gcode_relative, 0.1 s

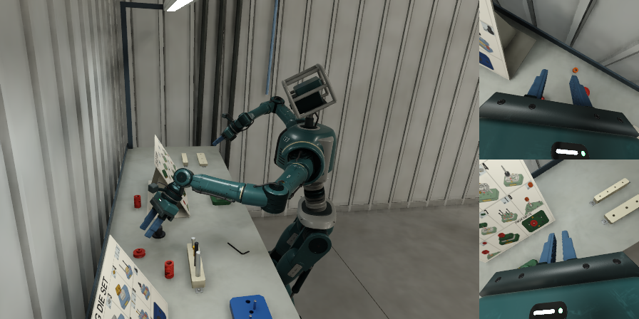R 496 -225 223, 73 1 -69, 1 -100 -1, 13. L 540 613 179, 48 41 -77, 63 -78 -2, 44. Base. Camera 121 1568 817, 12 -93 -35, -99 -15 6

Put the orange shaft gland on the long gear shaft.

M100 (base) -0.1 12.7 -1.6
